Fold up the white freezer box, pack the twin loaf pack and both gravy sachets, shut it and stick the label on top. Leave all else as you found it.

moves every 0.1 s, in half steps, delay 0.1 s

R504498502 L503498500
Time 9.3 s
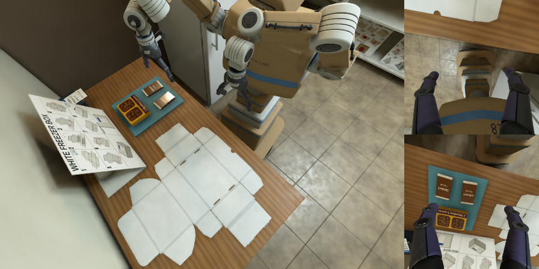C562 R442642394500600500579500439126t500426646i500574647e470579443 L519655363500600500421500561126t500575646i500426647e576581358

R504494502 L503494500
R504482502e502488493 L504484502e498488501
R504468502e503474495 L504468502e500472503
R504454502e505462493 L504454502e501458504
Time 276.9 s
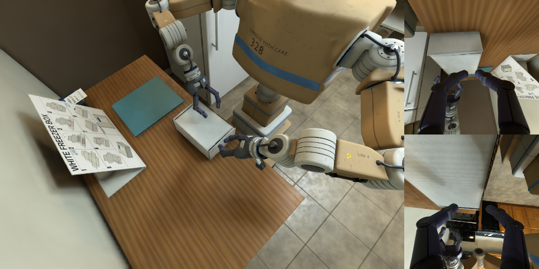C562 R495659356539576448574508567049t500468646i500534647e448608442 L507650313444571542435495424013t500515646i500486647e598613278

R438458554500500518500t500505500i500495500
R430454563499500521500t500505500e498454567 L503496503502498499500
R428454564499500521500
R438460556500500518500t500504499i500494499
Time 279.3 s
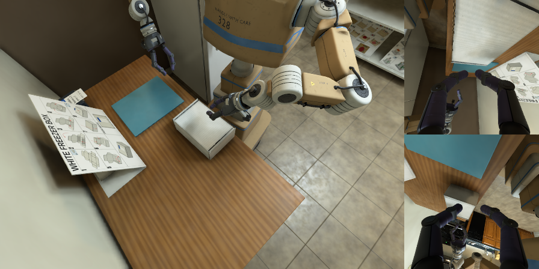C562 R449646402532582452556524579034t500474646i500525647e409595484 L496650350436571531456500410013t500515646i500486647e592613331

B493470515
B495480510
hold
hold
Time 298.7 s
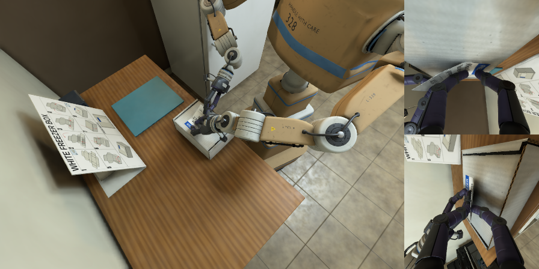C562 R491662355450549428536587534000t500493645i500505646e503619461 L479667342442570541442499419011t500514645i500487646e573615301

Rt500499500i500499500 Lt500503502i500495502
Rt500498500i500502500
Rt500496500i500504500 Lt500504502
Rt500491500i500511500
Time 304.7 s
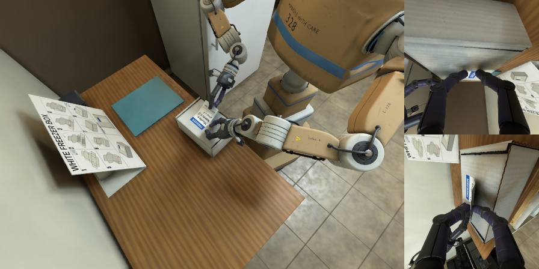C562 R497662361451549428536587535000t500492646i500507647e502619465 L494667337442570541442500418014t500516646i500485647e586618291

Rt500508496i500489494
Rt500511494i500483491
hold
hold
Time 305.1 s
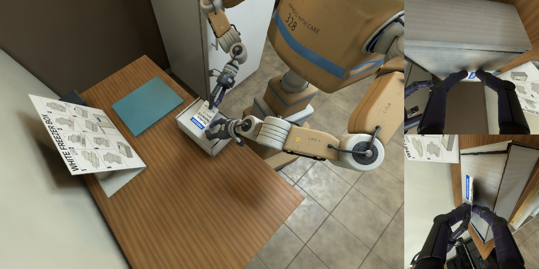C562 R497662361451549428536587535000t500493646i500506646e502619465 L494667337441570541442499418014t500515646i500485647e587619291

R500492497505498496500
R498486494510498490500 Lt500499500
R492480491516500485500
R488476489519500482500
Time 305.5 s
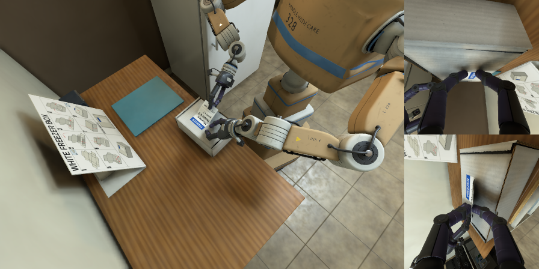C562 R496660360454554430539584539000t500494645i500506646e503620464 L494667337441570541442499418014t500515646i500485647e587619291

R488476489521500478500
R490478490519500479500
R495482494514502486500
R497484497511502491500
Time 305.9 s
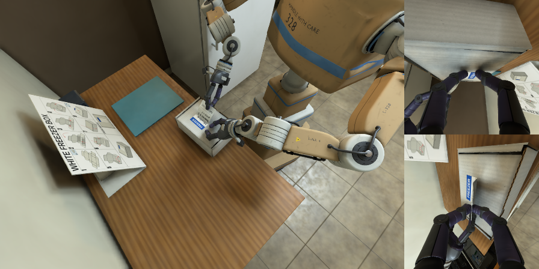C562 R494657358462568437549572549000t500494645i500506646e504618455 L494667337441570541442499418013t500515646i500485647e587619291

R500486500506500495500
R498488501505500496500
hold
R501494502
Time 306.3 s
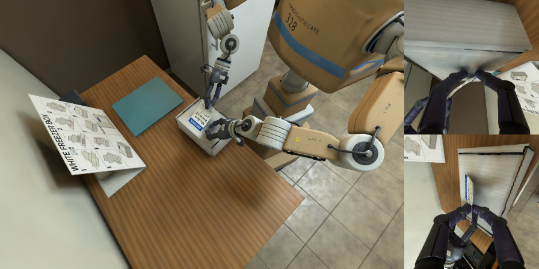C562 R494655357464572440552568551000t500494645i500506646e504614451 L494667337441570541442499418013t500515646i500485647e587619291

hold
hold
hold
R496496498498500501500 L503494500
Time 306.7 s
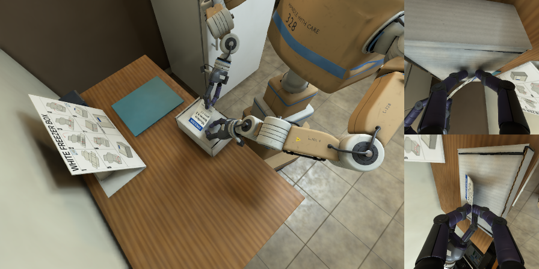C562 R494655357464572441552568552000t500494645i500506646e504613450 L494667337441570541442499418013t500515646i500485647e587619291

R492494496497500503500 L501484502t500500499
R491496495495500507500 L496476498
R495500497492500509500 L492476496t500501500
R503510503486500514500 L484480490
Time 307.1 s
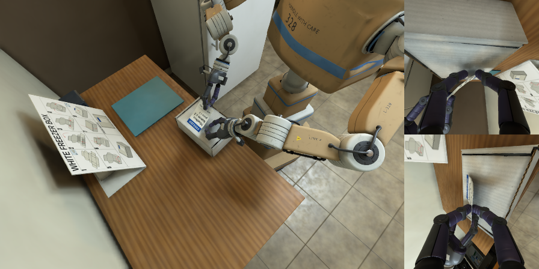C562 R492655356462570439550571550000t500494645i500506646e504614450 L494664336442570541442500418013t500515645i500485647e586617291

R509518508481500518500 L479484487
R512524511481500518500 L476488486
R510526512481500518500 L477490488
R510522512484500515500 L478494502
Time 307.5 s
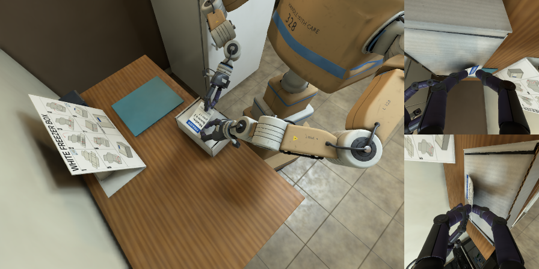C562 R493659356455558432542581541000t500494645i500506646e504620458 L489662333442570541442500418014t500516646i500485647e583614292

R509516511487500513500 L477498519
R506508508 L470500533
L466502538
R500498503497500500500 L471504534
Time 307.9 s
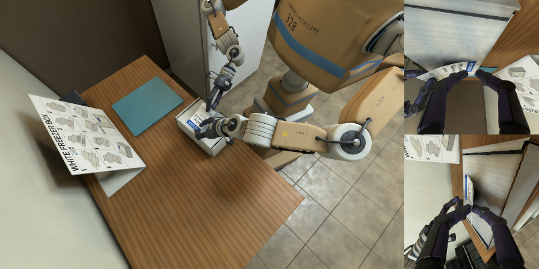C562 R494662358451550428536586536000t500494645i500506646e503621463 L483662337442570541442500419014t500516646i500485647e578613296

L482510522
L493518511
R503496500 L499522506
L503518503
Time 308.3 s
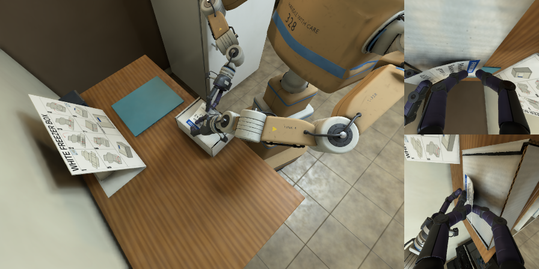C562 R494662358451549428536587535000t500494645i500506646e503621464 L479665341442571541442500418014t500516646i500485647e574614301

L503512500
L503508500
hold
L504508502t500500501
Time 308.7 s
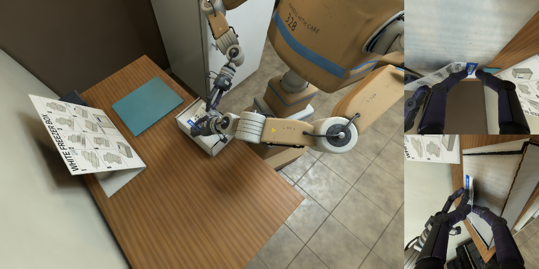C562 R494662358451549428536587535000t500494645i500506646e503621464 L479667341441570541442499418013t500515646i500485647e574615301

hold
Rt500507497i500488495
R500498500t500502499i500496498
R499498498t500499500i500501500 Lt500501501
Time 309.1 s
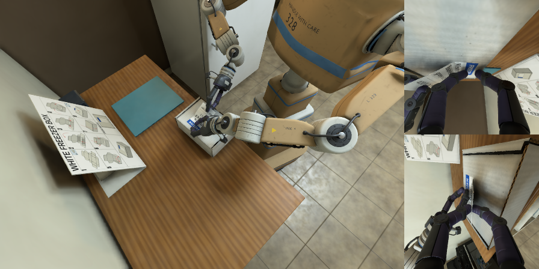C562 R494662358451549428536587535000t500494646i500506646e503621464 L479667341441570541442499418013t500514646i500485647e574615301

Rt500497500i500503500
R499496498t500495500i500505500
R499496498t500489500i500511500 L505504503t500502501
R499496498t500492500i500512500 L507498505i500501499
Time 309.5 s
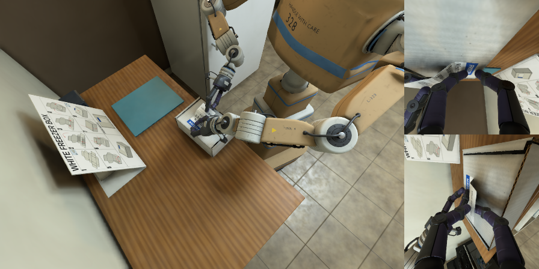C562 R493662357451549428536587535003t500489646i500509646e503621464 L479667341441570541442499418013t500514646i500485647e574615301

Ri500511500 L512496508500500497500
Ri500508500 L516496510
L520496515
R501498502 L524496519i500499501
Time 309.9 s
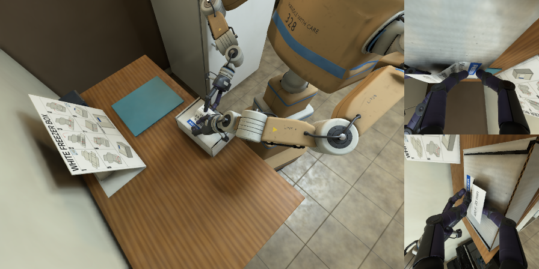C562 R493662357451549428536586535022t500483646i500521646e503621463 L481667342442571541443500418014t500516647i500486646e574615300

Ri500500501 L524496519t500499499
Ri500498501 L525498518
Ri500496501 L520502515
Ri500494500 L515506511i500495501
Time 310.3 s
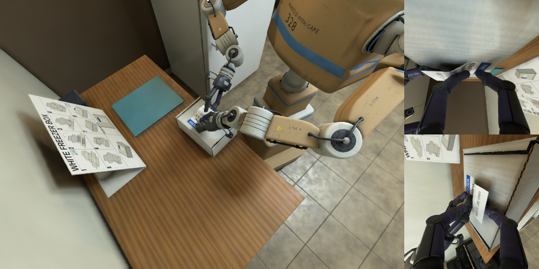C562 R493662357451550428536586535024t500483646i500524647e503621463 L485666345442570541443500418009t500516646i500490645e577617299

Ri500493500 L508510506i500493502
Ri500494500 L505512503i500491503
Ri500495500 Li500492502
hold
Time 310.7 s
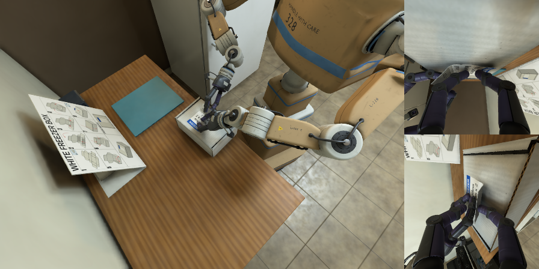C562 R493662357451550428536586535019t500483646i500518647e503621463 L486667346441570541443500418010t500514645i500488646e578618298

Ri500496499 Lt500501501i500493502
L504508502i500493503
Li500496502
Lt500497499i500505498
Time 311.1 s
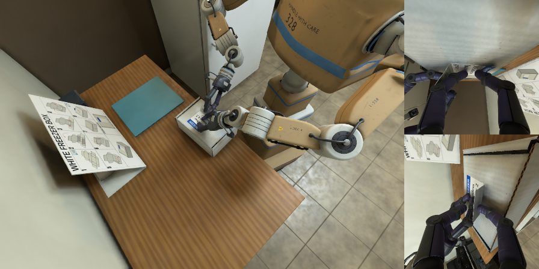C562 R493662357451549428536587535019t500483646i500518648e503621463 L486667346441570541442500418013t500514645i500485646e578618298

R503494503i500496498 Lt500494498i500511496
R504490505i500495498 Li500510496
R505488506i500495497 Lt500502501i500497502
R508484506 Lt500506502
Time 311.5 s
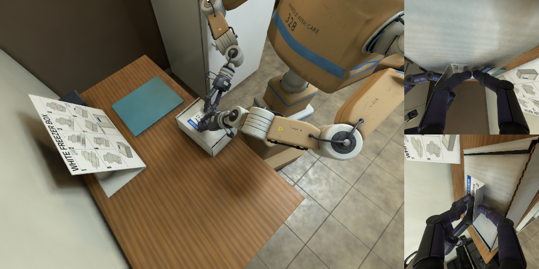C562 R493661357451549428536587535020t500483646i500519648e503621463 L486667346441570541442500418000t500509643i500493643e578618298

R509484508i500493497 L504506502t500509504i500493503
R509482508i500490496 Lt500509504i500494502
R509482508i500487495 Lt500510504i500493502
R509482508i500485494 Lt500510504i500493503
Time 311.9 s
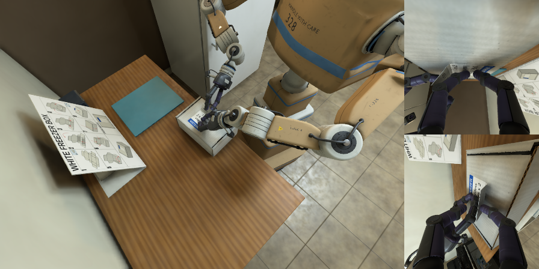C562 R494659358451549428536587535025t500483646i500524649e503621464 L486667346442570541442500418005t500511644i500489645e578618298

R509482508i500484494 Lt500511504i500493503
R508486506500498500500i500483493 Li500493502
Ri500481492 Lt500509503i500493503
Ri500480492
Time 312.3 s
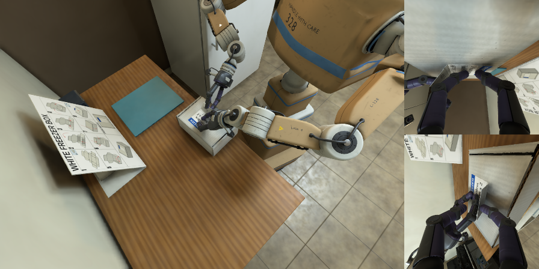C562 R494658358451549428535587535024t500483646i500524649e503620464 L486666346441570541442500418011t500514646i500487645e578618298

Ri500480491 Li500493503
Ri500480491 Lt500509503
R505488503i500480491 L503516500i500492503
R504486502i500480491 L503518500
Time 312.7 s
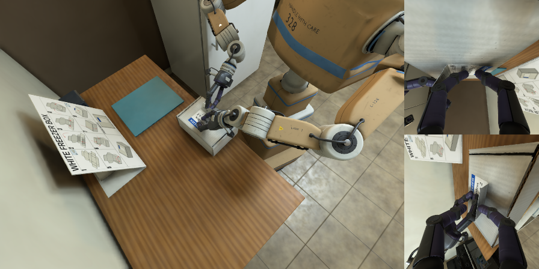C562 R494658358451549428535587536021t500483646i500520647e503620465 L486666346441570541442500418011t500515646i500487646e578618298

R504484502i500479491e503506500 L503520500i500492504
R504482502 Li500491504
R504482502i500479490
R504480502i500478490
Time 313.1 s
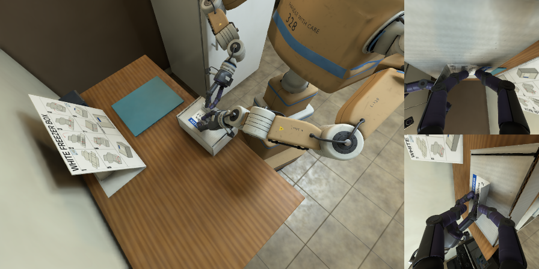C562 R494656358451550428535586536021t500483646i500520648e503621465 L486666346441569542442500418011t500515646i500487646e578618298

R504480502i500477489 Lt500509502i500490504
R503480500 Lt500510502
R503480500i500476489 Li500489504
R504480502i500475488
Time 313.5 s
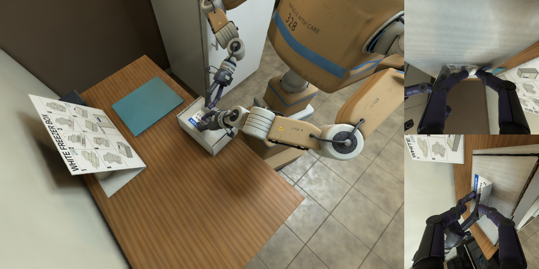C562 R494655358451550428535586536021t500483646i500521648e503621464 L486666346441569542442500418014t500517646i500487646e578618298

R504482502 Lt500507502
Ri500481492 Lt500506502
Ri500487495 Lt500505502i500488505
Ri500489496 Lt500504502
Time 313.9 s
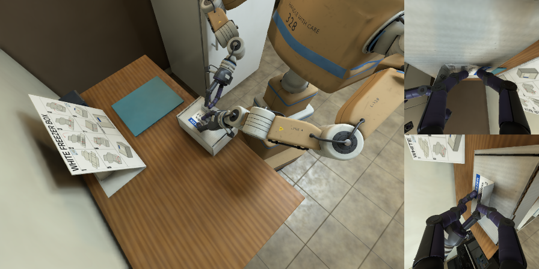C562 R494654358451550428535586536021t500483646i500520648e503621464 L486666346441569542442500418015t500518646i500487646e578618298

Ri500488496
Ri500494498 Lt500503502i500492503
Ri500504502 Lt500502502i500494502
Ri500507502
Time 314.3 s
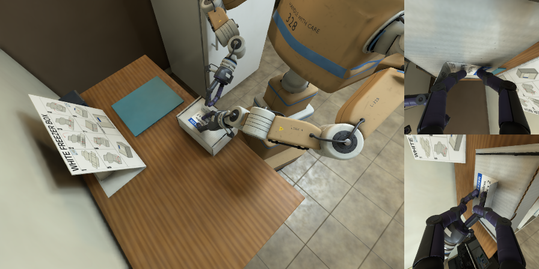C562 R494653358451549428535587535011t500483646i500511644e503621464 L486667346441569541442499418019t500518647i500482648e578619298

R500500503 Lt500501501i500495501
R500500503i500503501 Li500496501
Li500497500
Lt500501500i500498500
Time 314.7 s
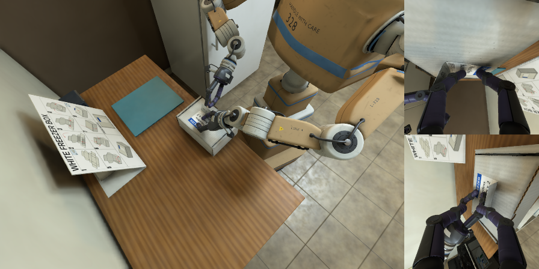C562 R494653358452549428535587535018t500483646i500517647e503621464 L486667346441569541443499418019t500517647i500481648e578619298

Li500499500
L501498502500500500500t500500501
Lt500500501i500501500
Lt500499500
L503498503i500503499
